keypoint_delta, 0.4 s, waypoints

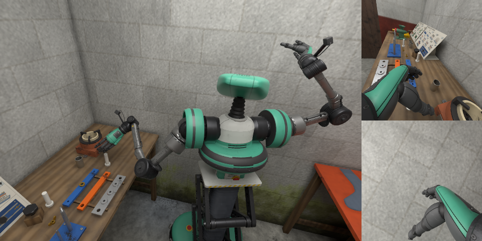R 531 99 936, -51 -25 82, 85 -3 52, 96, tips 15 -12 123, 21 106 124, 4 106 125, -13 107 122, -28 104 102. L -439 699 884, -75 64 17, 22 1 97, 91, tips 15 6 124, 22 -100 125, 4 -99 125, -13 -100 122, -28 -100 105. Base. Camera 871, 3 51 86, 100 -5 0

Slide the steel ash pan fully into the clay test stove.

done
